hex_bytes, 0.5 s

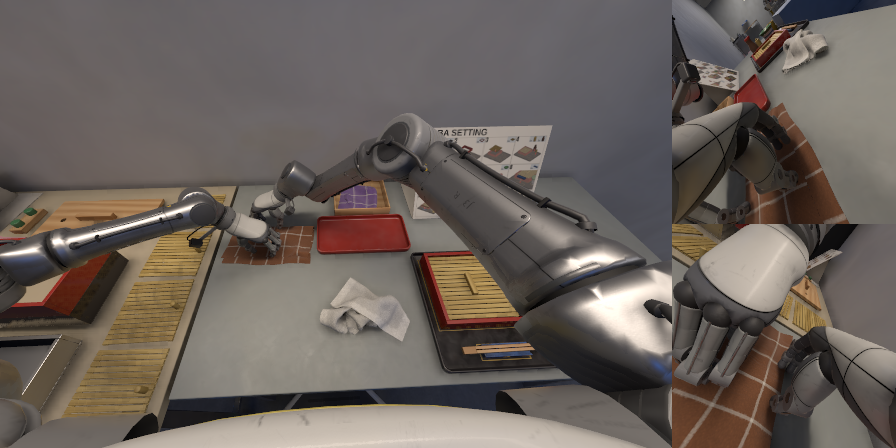R -224 611 501, -4 100 0, -99 -4 11, 43, tips 14 20 134, 25 80 135, 6 80 135, -11 80 132. L -226 609 398, 1 100 8, -100 1 2, 42, tips 14 -21 134, 25 -80 136, 7 -80 135, -11 -80 131. Base. Head -3 50. Camera 1452, 0 77 64, 100 0 0

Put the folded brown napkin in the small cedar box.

8797FB80A7F284670495680080080080080080080080080080080080087580B8008037697FF97E800800800800800800800800800800800800800800800800800
